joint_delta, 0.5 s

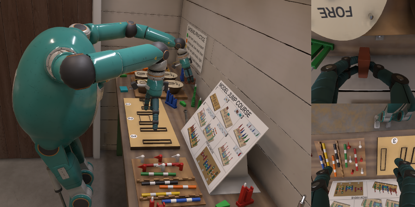R joints 76 104 -54 125 109 -90 -48, 332 -362 202, 0 0 -100, 0 100 0, 126, tips 0 -75 146, 12 74 147, -12 74 147. L joints 90 58 -86 61 -87 56 109, 682 329 87, 40 -4 -92, 9 100 0, 15, tips 0 17 145, 12 -15 146, -12 -15 146. Torso joints 478. Base. Camera 155 -1269 685, 18 89 -42, 98 -16 9

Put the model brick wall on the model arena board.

R500499500500500500500500t500500500i500500500m500500500 L547601536731547595371485t500489496i500508497m500508497 B500500500
